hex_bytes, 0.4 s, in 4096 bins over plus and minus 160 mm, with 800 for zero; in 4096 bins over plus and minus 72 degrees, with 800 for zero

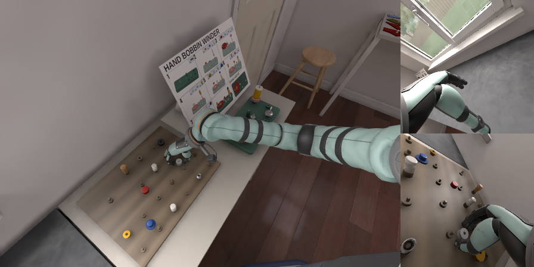R -54 592 333, 0 100 0, -100 0 -3, 27, tips 13 21 104, 20 60 105, 5 60 105. L -112 294 -304, 0 100 0, 100 0 8, 81, tips 13 10 103, 18 -89 104, 3 -90 105. Base. Camera 612, 2 79 61, 100 -3 0

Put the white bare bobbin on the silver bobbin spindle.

800800800800800800CF08028357F48017DB7FB7FF7DC7FA800800800800800800000800800800800800800800800800800800800
